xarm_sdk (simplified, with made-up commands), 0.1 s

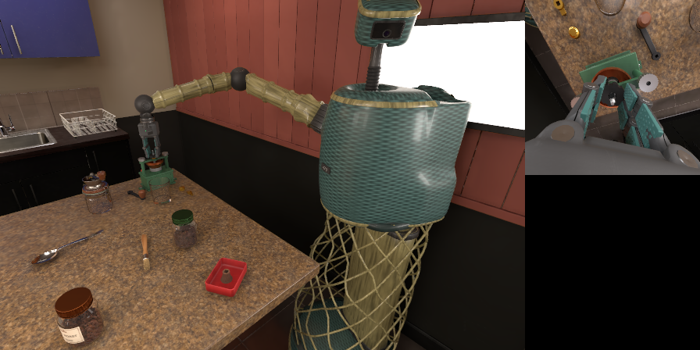R 827 -555 171, 0 1 -100, 98 -22 0, 32. Base. Camera 730 838 637, -29 -86 -41, -95 32 0
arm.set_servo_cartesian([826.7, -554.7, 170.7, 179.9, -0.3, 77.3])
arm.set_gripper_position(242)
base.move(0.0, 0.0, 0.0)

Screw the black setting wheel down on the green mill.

arm.set_servo_cartesian([826.6, -554.9, 172.0, 180.0, -0.3, 50.3])
arm.set_gripper_position(0)
